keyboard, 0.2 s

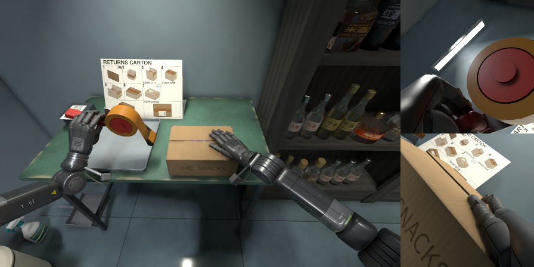R 91 557 441, -24 89 38, -48 -45 76, 30, tips 54 105 74, 27 144 92, 4 156 99, -18 147 95, -40 124 84. L -353 390 479, 7 6 100, -23 97 -4, 16, tips 13 -29 124, 21 -59 124, 5 -61 125, -12 -62 121, -27 -61 109. Base. Head 3 41. Camera 1363, 0 69 72, 100 0 0

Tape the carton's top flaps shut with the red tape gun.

R> x1 index 1 -1 2 middle 0 -1 1 little 1 -1 1 L> d1 s1 x15 thumb 1 -1 -1
